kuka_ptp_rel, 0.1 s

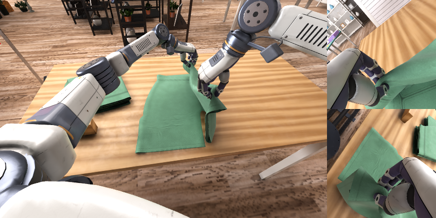R joints 102 19 -89 88 115 -82 -47, 492 3 219, 13 -27 -95, -41 86 -30, 2, tips 16 41 123, 21 57 125, 4 58 124, -12 54 122, -28 55 109. L joints 76 24 -64 42 108 -54 -53, 773 143 121, 17 -25 -95, -54 78 -30, 1, tips 16 -42 122, 20 -57 125, 4 -57 124, -13 -54 122, -28 -56 109. Torso joints 634. Base. Head 22 50. Camera 122 29 541, 60 24 -77, 37 -93 0

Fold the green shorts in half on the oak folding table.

R: PTP_REL {A1 0.17, A2 -1.27, A3 -0.62, A4 0.21, A5 -0.54, A6 0.39, A7 1.06}
R: GRIP(0.0)
L: PTP_REL {A1 -0.89, A2 0.83, A3 0.88, A4 0.67, A5 0.81, A6 0.00, A7 -1.42}
L: GRIP(0.0)
